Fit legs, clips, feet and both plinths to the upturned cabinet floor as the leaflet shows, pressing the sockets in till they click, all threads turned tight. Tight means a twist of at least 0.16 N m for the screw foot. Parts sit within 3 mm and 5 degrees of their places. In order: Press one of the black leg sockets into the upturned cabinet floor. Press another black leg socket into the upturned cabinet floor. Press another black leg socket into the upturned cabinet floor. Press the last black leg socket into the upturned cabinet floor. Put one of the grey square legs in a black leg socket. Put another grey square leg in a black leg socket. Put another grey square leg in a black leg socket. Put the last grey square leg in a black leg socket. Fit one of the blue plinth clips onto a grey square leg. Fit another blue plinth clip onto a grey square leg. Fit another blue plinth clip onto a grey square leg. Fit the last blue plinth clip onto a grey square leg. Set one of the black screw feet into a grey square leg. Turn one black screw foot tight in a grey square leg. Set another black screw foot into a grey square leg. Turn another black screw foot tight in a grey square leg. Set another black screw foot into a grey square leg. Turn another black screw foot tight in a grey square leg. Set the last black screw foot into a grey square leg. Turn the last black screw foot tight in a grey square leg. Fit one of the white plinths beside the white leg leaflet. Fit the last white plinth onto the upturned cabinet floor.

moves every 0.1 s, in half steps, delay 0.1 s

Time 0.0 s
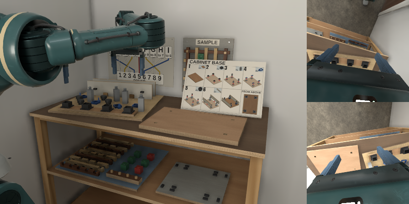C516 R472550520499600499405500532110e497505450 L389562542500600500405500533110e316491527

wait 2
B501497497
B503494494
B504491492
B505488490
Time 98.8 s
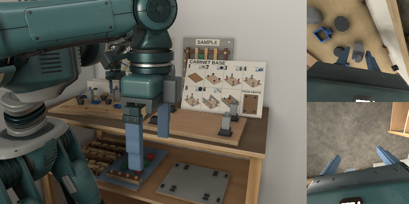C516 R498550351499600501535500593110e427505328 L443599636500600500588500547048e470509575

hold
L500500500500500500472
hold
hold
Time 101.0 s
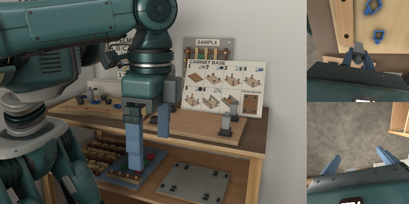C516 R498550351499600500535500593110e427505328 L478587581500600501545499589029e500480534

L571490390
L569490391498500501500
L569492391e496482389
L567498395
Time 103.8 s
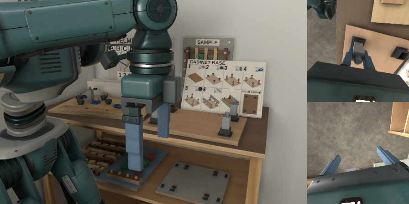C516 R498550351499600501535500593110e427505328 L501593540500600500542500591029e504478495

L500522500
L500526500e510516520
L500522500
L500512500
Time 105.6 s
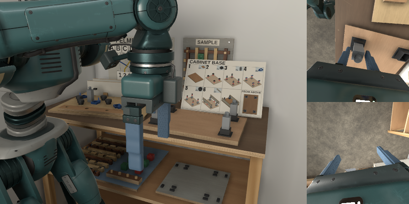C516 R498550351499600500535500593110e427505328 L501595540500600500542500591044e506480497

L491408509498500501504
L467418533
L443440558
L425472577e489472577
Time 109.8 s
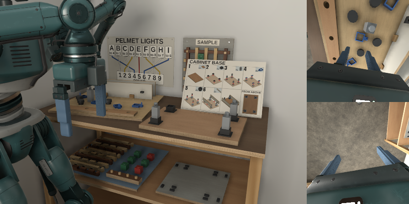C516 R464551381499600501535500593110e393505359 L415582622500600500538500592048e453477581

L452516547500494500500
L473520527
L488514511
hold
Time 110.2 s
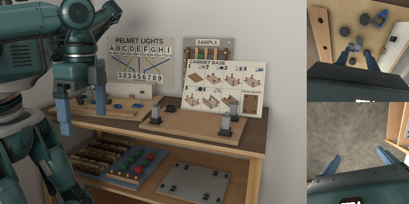C516 R463550381499600501535500593110e392505359 L405585632500600499534501594048e448485591

hold
hold
hold
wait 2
L500518500
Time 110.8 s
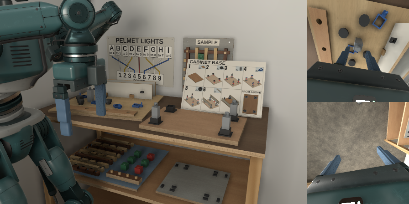C516 R463550381499600501535500593110e392505359 L404586633500600500534500594048e447485592

L500536500
L500552500
L500558500
L500550500
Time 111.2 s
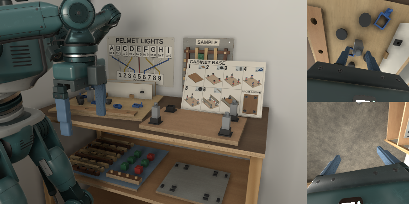C516 R463550381499600501535500593110e392505359 L404594633500600499534501594048e446488594

L500534500
L500516500
hold
hold
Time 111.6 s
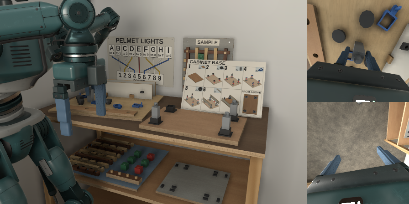C516 R463550381499600501535500593110e392505359 L404600633500600499534500594048e444492597

L500500500502500499472
hold
hold
hold
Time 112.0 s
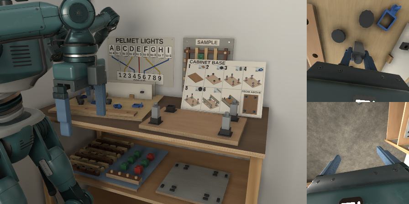C516 R463550381499600501535500593110e392505359 L404600633500600500534500594031e443492597

hold
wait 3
L500474500
L504446499
L523424491
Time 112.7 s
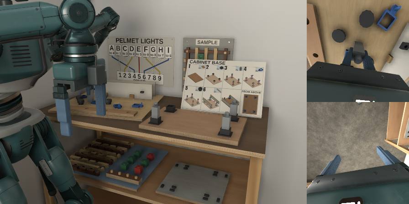C516 R463550381499600500535500593110e393505359 L404598633501600500534500594029e444491597

L548418478498502501500
L580438464
L603466455500502500500
L614488452500502500500
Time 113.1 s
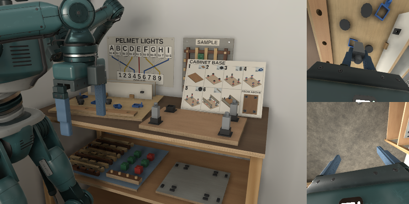C516 R463550381499600500535500593110e393505359 L414583628500600500535500594029e452480585

L617500450
L619506449500502500500
L619506449500504500500
L615506451e531500431
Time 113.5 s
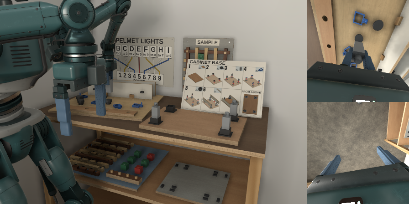C516 R463550381499600500535500593110e393505359 L439582618500600501536500593029e462476567

L617506450499502498500
L617506450499502498500
L617506450499504498500
L618506452
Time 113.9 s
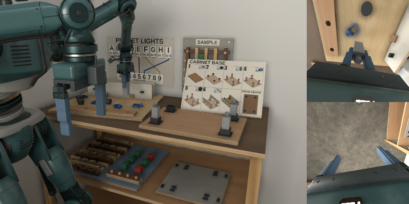C516 R463550381499600500535500593110e392505359 L464583607500600500538500592029e469478552

L617506450500502500500
L617506450500502500500
L617506450
L617506450499502498500e514536468
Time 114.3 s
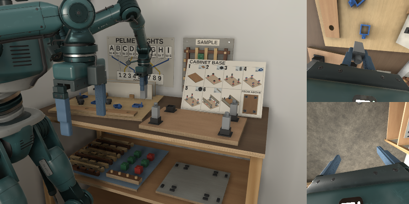C516 R463550381499600500535500593110e392505359 L489585596499600500540500592029e474485538

L615506451499504498500e512538476
L609506456e512544482
L598506459502502499500e511542492
L574504469e508532497
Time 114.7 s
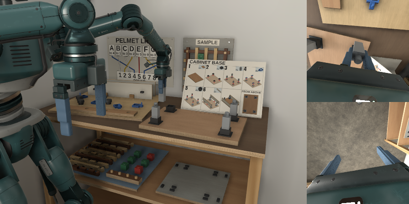C516 R463551381499600500535500593110e392505359 L513586586499600500542501591029e477494532

L546502482
L521500492499500498500
hold
hold
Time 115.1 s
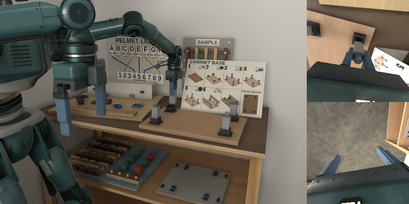C516 R463550381499600501535500593110e392505359 L524587581500600500542500591029e478500531

hold
hold
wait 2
L490512507
L482524513500502500500
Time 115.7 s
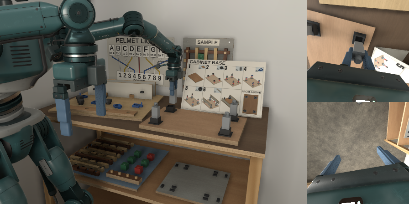C516 R463550381499600501535500593110e392505359 L524587581500600500542500591029e478499532

L484524512
L494516505
L500514500
L502514499
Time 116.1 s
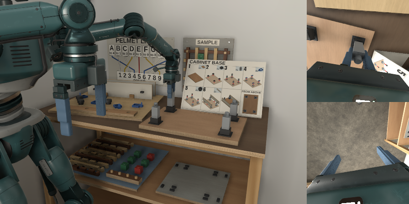C516 R463550381499600501535500593110e393505359 L522592583500600500543500590029e478501533

hold
hold
hold
L501512502
L500524503
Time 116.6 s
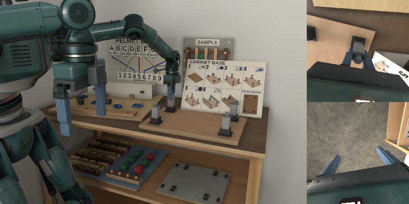C516 R463550381499600501535500593110e392505359 L522593583500600500543500590029e479502533

L498526501
L500522500
hold
L501510502
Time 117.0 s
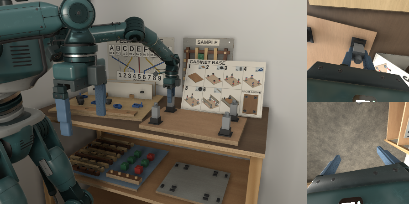C516 R463550381499600501535500593110e393505359 L522597583500600500543500590029e479505534

hold
hold
L501506502500500500515
L501502502
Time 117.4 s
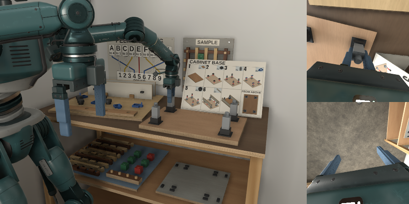C516 R463551381499600501535500593110e392505359 L522597583500600500543500590029e479505534

hold
hold
hold
hold
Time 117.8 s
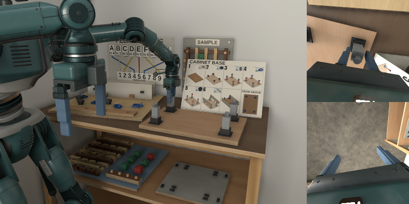C516 R463550381499600501535500593110e393505359 L522597583500600500543500590044e479505534

hold
hold
L499474498
L497444500500500500530
L483414507
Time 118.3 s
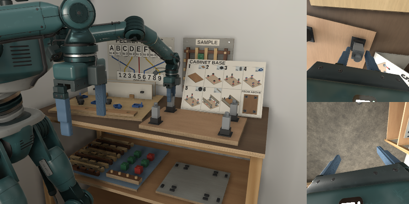C516 R464550381499600500535500593110e392505359 L522594583500600500543500590044e479504533

L461404521e483426493
L429428539e478426504
L403460553e480438517
L389492561e483454532
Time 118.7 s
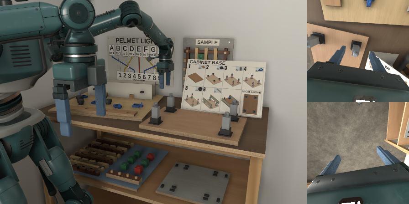C516 R463551381499600501535500593110e393505359 L511577589500600500543500590074e476490532

L385510563
L382520563
L384522562
L387524562501502502500
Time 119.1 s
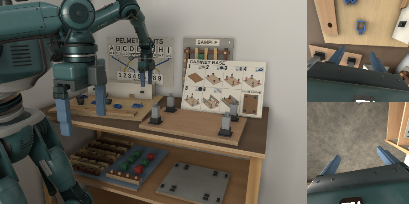C516 R463551381499600501535500593110e393505359 L486579602500600500543500590074e472482541

L388524561500508500500e475484582
L388522561500530500500e464480590
L387520559501552502500e456482596
L391520557501566502500
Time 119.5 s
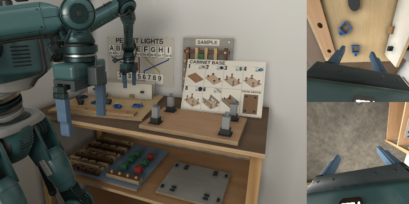C516 R463551381499600501535500593110e392505359 L462584615500600500556500583074e467478558

L393522557500570500500
L393522557500570500500
L393520557501570502500
L393520557501570502500
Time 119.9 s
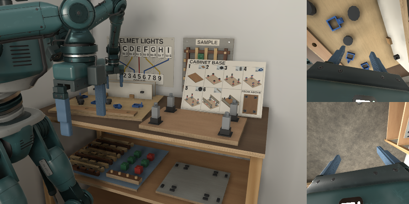C516 R463550381499600501535500593110e392505359 L439589627500600500589500545074e455477579

L393522557500570500500
L391522557500572500500e455542560
L393522557500570500500e475562550
L395520559503570500500e478574548
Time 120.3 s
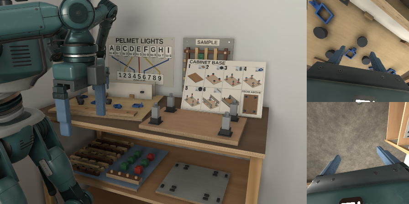C516 R463551381499600501535500593110e392505359 L416594640500600499600500495074e442482594

L395520559503570500500e470574547
L397520555500564500500e464580543
L406518551500554500500e463582537
L429514539503532500500
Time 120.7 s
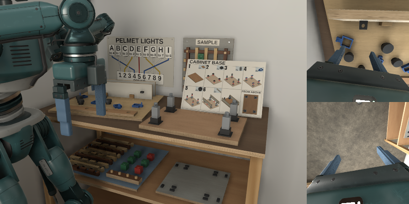C516 R463550381499600501535500593110e392505359 L394598652500600499586500450074e436499604

L454508526503514500500
L477504512
L491500504500500500500
L500500500
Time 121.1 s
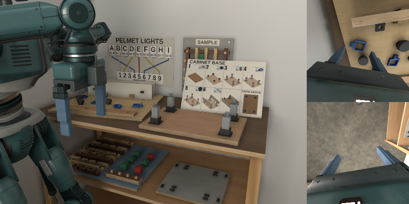C516 R463550381499600501535500593110e392505359 L385600656500600500581500441074e431509608

hold
hold
hold
hold
L501524504
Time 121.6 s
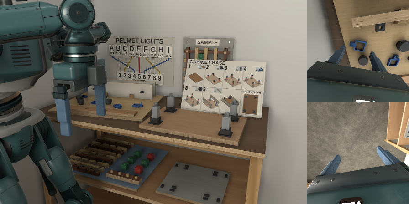C516 R463550381499600501535500593110e392505359 L385600656500600500581500441074e431509608

L500548507500498500500
L501554504
L501542502
L500524500
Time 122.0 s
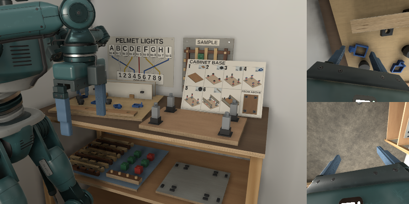C516 R463550381499600501535500593110e392505359 L385608657500600500581500442074e428514609

hold
hold
L500500500500500500474
hold
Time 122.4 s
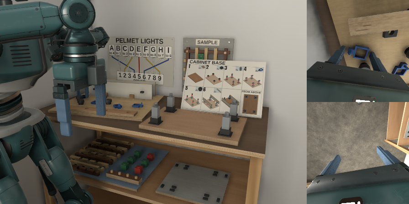C516 R463550381499600501535500593110e392505359 L386610657500600500581500442074e427515609

hold
hold
hold
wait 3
L508478494
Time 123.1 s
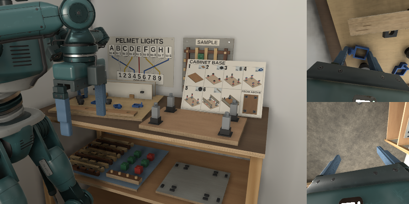C516 R463550381499600501535500593110e392505359 L386610657500600500581500442057e427515609

L523456488
L553448474
L580454457498504501500
L599464446498514501500
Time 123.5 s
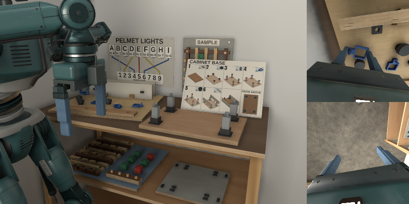C516 R463550381499600500535500593110e392505359 L391603654500600501581500442057e432507607

L608472442500526500500
L611478442499534498500
L611478442497538500500
L610480440497540500500
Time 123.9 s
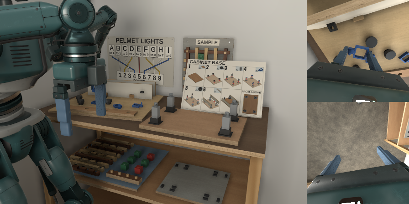C516 R463550381499600500535500593110e393505359 L413597643500600501570501429057e441488598

L610480440500540500500
L611480442500538500500
L611480442498538501500
L611480442497540500500
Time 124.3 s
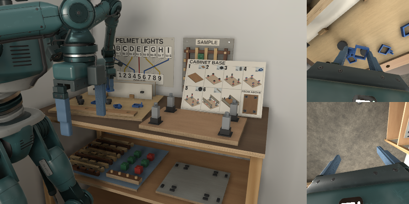C516 R463550381499600500535500593110e393505359 L437592630500600501547501412057e449478585

L609480443499540498500
L610480440499540498500
L610480440500540500500
L611480442500538500500
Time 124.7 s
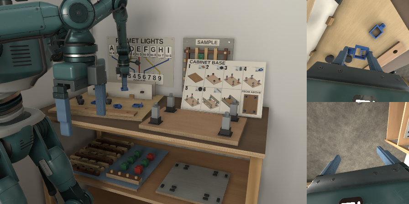C516 R463550381499600500535500593110e393505359 L460588617500600500519500402057e457473572

L609480443499538498500
L609480443499538498500e530508439
L611480442499540498500
L613482441500540500500
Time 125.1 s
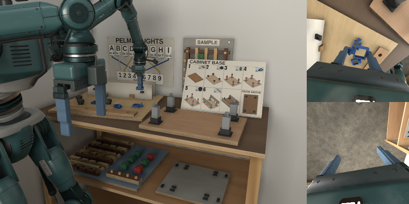C516 R463550381499600500535500593110e393505359 L484584605500600500490500400057e464473558

L609482443500538500500
L602488446500532500500
L591492452499524498500
L567502464499512498500
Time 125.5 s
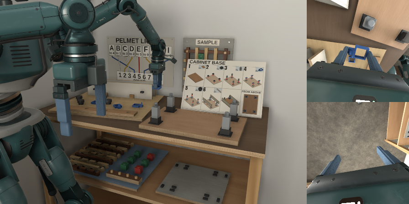C516 R463550381499600500535500593110e393505359 L507580592499600500463500407057e470478548

L544508478
L519508492
L506504498
L500500500500500500500
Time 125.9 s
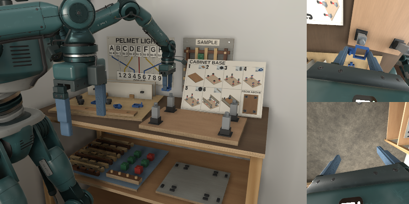C516 R464550381499600501535500593110e392505359 L517581587500600500458500409057e472483545

hold
hold
L514510495e509518491
L527522490e517538483
L529532489e520548480
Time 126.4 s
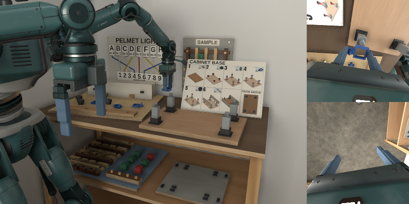C516 R463550381499600501535500593110e393505359 L518582586500600500458500409057e473484544

L521534492e517546483
L511526495e511532487
L503518498e506520491
L500514500e504516492
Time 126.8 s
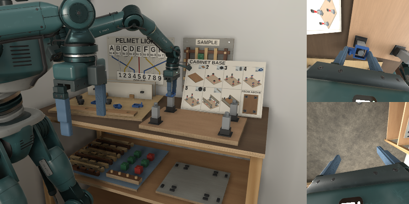C516 R464551381499600501535500593110e392505359 L523588585500600500458500409057e477494541

L500514500e504514495
Le503510498
L500502500
hold
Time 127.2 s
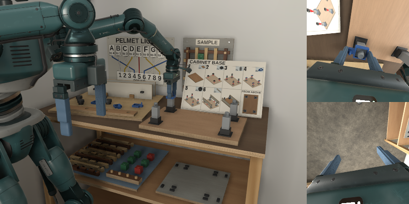C516 R463550381499600501535500593110e392505359 L523591585500600500458500409057e478497540

hold
L500518500e505518496
L500534500e509536491
L500544500e508540494
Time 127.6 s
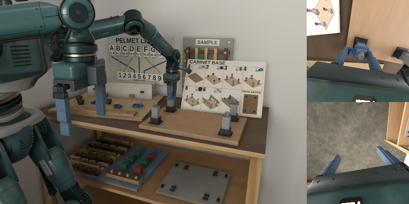C516 R463550381499600501535500593110e392505359 L523593585500600500458500409057e478498539

L501542502e505540494
L498538501e504538492
L500530500
L500518500
